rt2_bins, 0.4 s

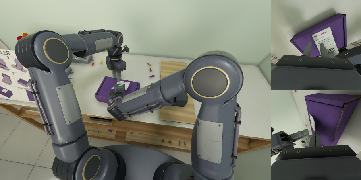R 421 173 873, 78 28 -56, -59 4 -81, 0. L 500 203 878, -17 1 -99, -55 -83 8, 30. Base. Camera 45 14 1404, 59 10 -80, 17 -98 0

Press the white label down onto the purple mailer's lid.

0 125 129 116 128 128 128 254 131 105 110 128 128 128 186 128 128 128
